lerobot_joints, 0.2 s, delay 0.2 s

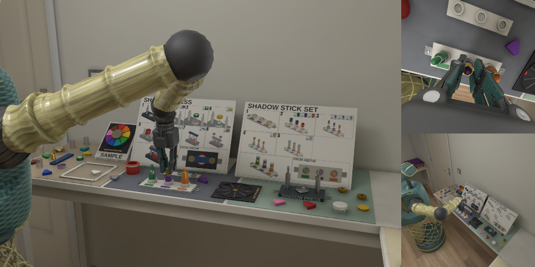R joints 129 49 44 125 -81 -59 39, 616 -211 75, 9 5 -99, 44 -90 -1, 19. Torso joints 575. Base. Camera -273 -1293 584, 67 69 -27, 71 -70 -1
{"j1.pos": 128.7, "j2.pos": 48.9, "j3.pos": 43.7, "j4.pos": 125.4, "j5.pos": -81.2, "j6.pos": -59.4, "j7.pos": 38.9, "grip.pos": 17, "t1.pos": 575.0, "forward.pos": 0.0, "left.pos": 0.0, "turn_left.pos": 0.0}

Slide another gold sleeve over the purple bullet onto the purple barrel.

{"j1.pos": 128.1, "j2.pos": 48.6, "j3.pos": 43.2, "j4.pos": 125.4, "j5.pos": -82.1, "j6.pos": -58.5, "j7.pos": 39.4, "grip.pos": 11, "t1.pos": 575.0, "forward.pos": -0.1, "left.pos": 0.0, "turn_left.pos": 0.0}
